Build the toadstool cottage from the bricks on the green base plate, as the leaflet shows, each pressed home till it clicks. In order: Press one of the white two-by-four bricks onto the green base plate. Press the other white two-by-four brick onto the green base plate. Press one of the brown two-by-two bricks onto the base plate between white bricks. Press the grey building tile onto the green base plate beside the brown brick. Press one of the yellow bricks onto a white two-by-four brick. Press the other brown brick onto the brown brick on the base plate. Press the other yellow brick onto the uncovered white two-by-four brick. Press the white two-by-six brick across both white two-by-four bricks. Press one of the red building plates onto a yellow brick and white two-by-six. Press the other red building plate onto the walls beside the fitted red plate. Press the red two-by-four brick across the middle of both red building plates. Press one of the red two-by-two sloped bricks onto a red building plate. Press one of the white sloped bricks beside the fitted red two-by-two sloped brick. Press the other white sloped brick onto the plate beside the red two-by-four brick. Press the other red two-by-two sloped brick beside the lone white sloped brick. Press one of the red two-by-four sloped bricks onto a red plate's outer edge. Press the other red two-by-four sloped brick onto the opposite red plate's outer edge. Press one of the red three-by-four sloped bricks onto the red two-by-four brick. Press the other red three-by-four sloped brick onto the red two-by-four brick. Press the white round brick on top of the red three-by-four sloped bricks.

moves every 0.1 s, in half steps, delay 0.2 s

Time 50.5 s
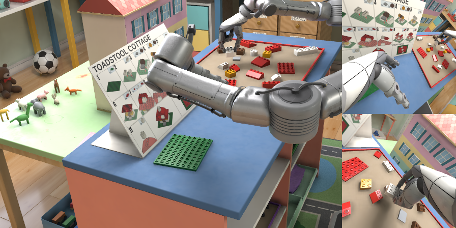C528 R546656672500600501400500508013t515531634i520572635m507547570r489545562e656629681 L514633542577557530561450439104t509510633i525388635m506387635r489387631e551609451

R546500411497440499500t504529489
R543502416497446499500t504529489
R540502423497454499500t504529489
R532502439497466499500t504529489
R524502452497476499500
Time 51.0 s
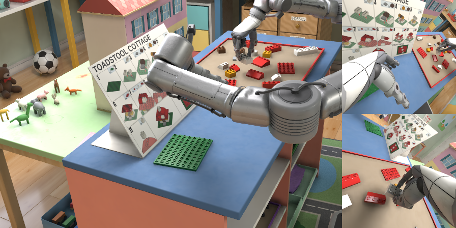C528 R557656649500600501410500457013t515531634i520572635m507548568r489547560e661628684 L514633542577557530561450439104t509510633i525388635m506387635r489387631e551609451

R516502467498486501500
R512502479500494500500
R507502489
R504502494
hold
